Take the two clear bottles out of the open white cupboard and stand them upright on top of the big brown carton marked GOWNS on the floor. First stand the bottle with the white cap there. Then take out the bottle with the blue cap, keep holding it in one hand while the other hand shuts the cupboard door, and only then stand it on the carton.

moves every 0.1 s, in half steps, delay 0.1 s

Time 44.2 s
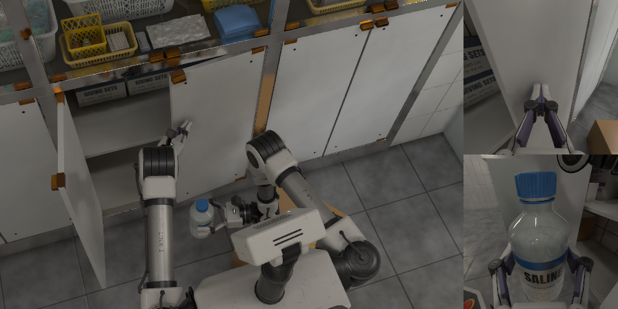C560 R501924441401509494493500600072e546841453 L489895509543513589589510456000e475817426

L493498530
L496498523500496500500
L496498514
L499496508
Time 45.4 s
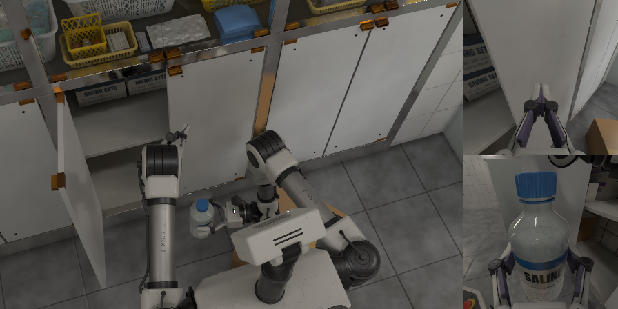C560 R501924441401509493493500600072e546841453 L488893501539516591591508459000e477812425

L463468393493506501500
L460466394491506500500
L459466393492506499500
L455466392493506497500
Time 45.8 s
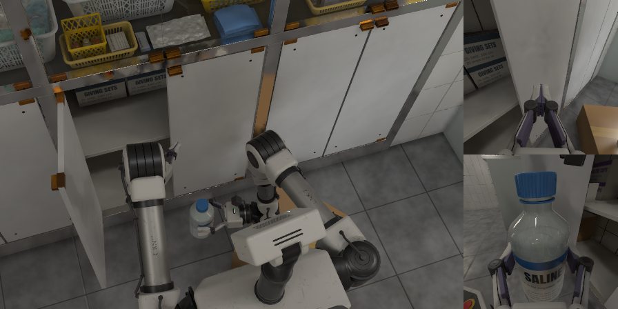C560 R501924441401509493493500600072e546841453 L480887481542521588590506456000e468801419

L456470394495506498500
L456472394495506498500
L456480394495506496500
L454488393499508493500
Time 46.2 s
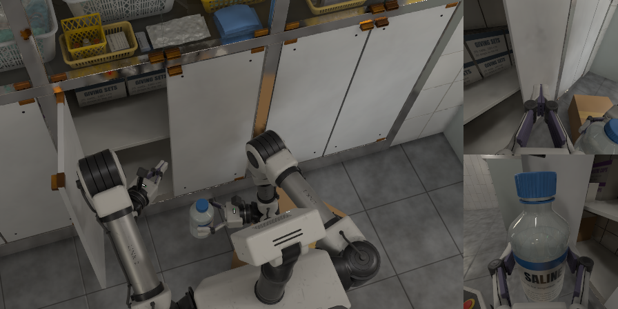C560 R501924441401509493493500600072e546841453 L472882460545524586588503453000e447792406

L454502402502510490500
L452518412505510489500
L451534420509510489500
L447548423511510490500
